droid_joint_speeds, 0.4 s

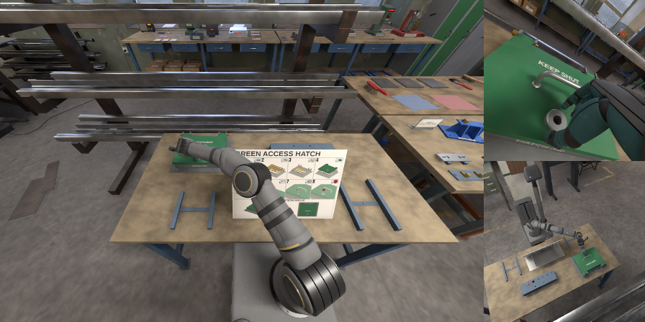R joints -27 66 38 49 -77 59 96, 583 382 70, 9 17 -98, 94 -33 3, 27, tips 12 12 105, 12 67 105, 5 36 62. Torso joints 587. Base. Head 0 49. Camera 18 160 677, 66 0 -75, 0 -100 0

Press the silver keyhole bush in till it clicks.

[0.00, -0.02, 0.01, -0.02, 0.02, 0.03, -0.03, 0.66, 0.000, 0.000, 0.000, 0.000, 0.000, 0.000, 0.000, 0.000, 0.000, 0.000, 0.000, 0.000, 0.000, 0.00, 0.00]
